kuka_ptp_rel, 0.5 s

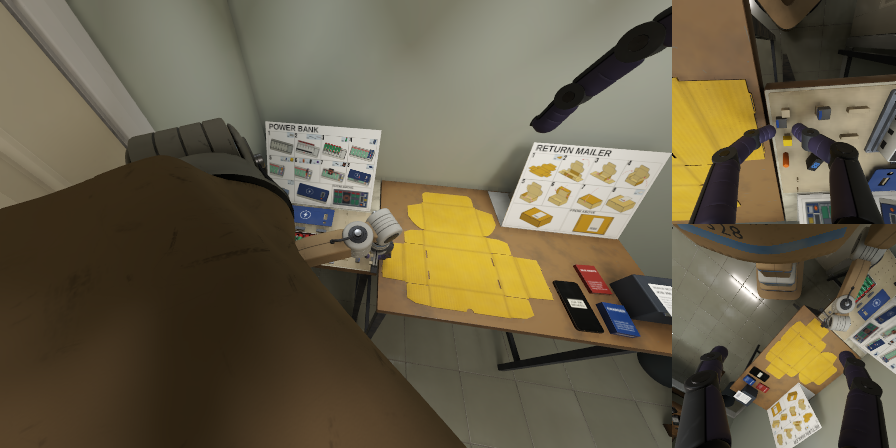R joints 161 -20 -132 57 14 95 156, 278 58 600, 0 0 -100, 0 100 0, 126, tips 0 -74 146, 0 74 147. L joints -1 12 -13 102 11 -92 -37, 339 324 28, 14 16 -98, -77 64 0, 18, tips 0 17 147, 0 -17 147. Torso joints 674. Base. Head 60 52. Camera 51 67 684, 30 53 -79, 87 -50 0

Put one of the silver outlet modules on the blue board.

R: PTP_REL {A1 0.11, A2 0.00, A3 0.10, A4 0.08, A5 -0.03, A6 -0.02, A7 0.07}
L: PTP_REL {A1 6.08, A2 -9.59, A3 16.45, A4 -5.85, A5 -3.02, A6 -7.92, A7 -14.47}
L: GRIP(14.2)
L: SET_thumb({thumb_x 0.0, thumb_y -1.2, thumb_z -1.4})
L: SET_index({index_x 0.0, index_y 0.9, index_z 0.0})
